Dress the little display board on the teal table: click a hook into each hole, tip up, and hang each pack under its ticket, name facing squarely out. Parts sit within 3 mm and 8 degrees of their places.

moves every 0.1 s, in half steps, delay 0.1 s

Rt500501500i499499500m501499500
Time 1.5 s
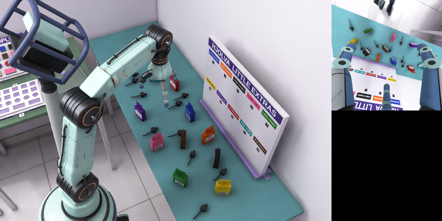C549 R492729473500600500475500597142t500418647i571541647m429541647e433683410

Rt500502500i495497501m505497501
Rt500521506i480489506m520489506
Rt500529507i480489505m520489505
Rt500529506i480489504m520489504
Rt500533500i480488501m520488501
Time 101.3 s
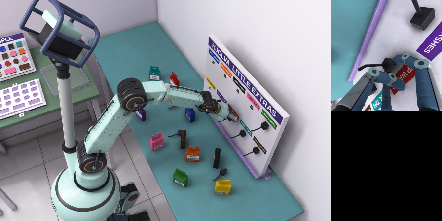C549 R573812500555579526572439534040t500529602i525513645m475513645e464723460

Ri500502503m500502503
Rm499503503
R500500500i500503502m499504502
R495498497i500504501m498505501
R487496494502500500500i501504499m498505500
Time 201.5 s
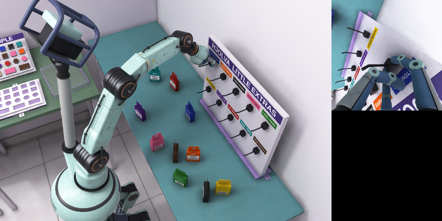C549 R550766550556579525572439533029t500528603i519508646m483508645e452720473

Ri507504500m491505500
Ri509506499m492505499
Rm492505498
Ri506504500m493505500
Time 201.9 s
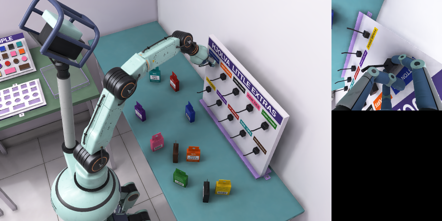C549 R550765550556579526572438533032t500528603i521509645m480509645e452720473

Ri500502502m498502502
hold
Ri497500501m502500502
hold
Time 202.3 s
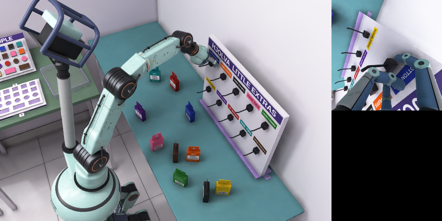C549 R550765550556579526572438533044t500528603i527514646m473514645e452720473

hold
R493498497501500496500
R487494494505500491500
R483490492506498489500
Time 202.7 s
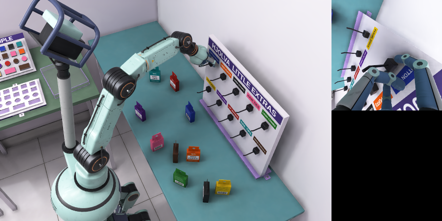C549 R549765549558577526570437532041t500528603i525514646m475514647e451719472

R483492492504498489500
hold
R496500501
hold
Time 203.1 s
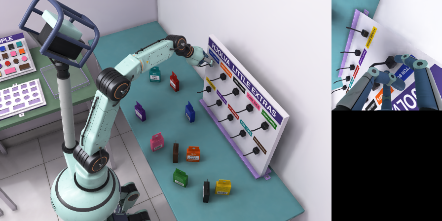C549 R547764548562573529566432531041t500528603i525514646m475514647e446716468

R500500500
Ri491495500m508495500
Ri492496502m508496502
Ri492496502m508496502
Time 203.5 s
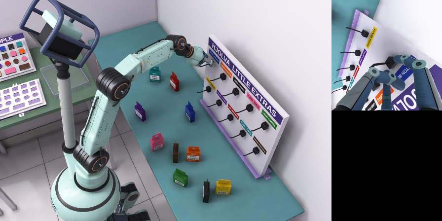C549 R547764548562573529566432531039t500528603i524513647m476513647e446716468

Ri492495501m509495501
Ri490494499m510494499
Ri490495499m511494498
Ri488495498m513494496
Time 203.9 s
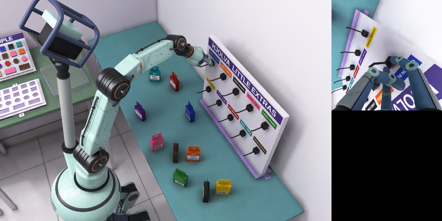C549 R546763548562573529566432531027t500528603i516508650m484508650e446716468

Ri488497497
Ri489498497m511497497
hold
hold
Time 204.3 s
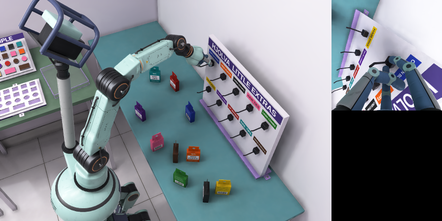C549 R546763548562573529566432531024t500528603i515506651m485506651e446716468

R509502505
R515502508
R520502511
R524504513
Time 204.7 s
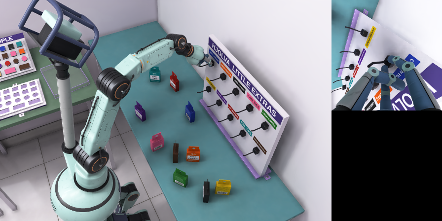C549 R547763549562573529566432531023t500528603i514503650m485503650e447716468

R528506514i491504498m511504498
R530508514i490506498m511505498
R531510516
R533512515
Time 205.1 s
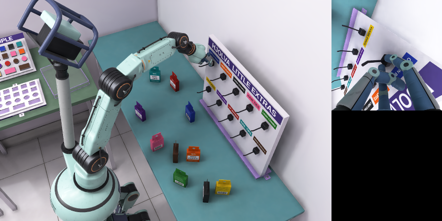C549 R549761550562573529566432531024t500528603i514493648m485493648e449718471

Rt500500498
R524516513
R515518508
R507518503
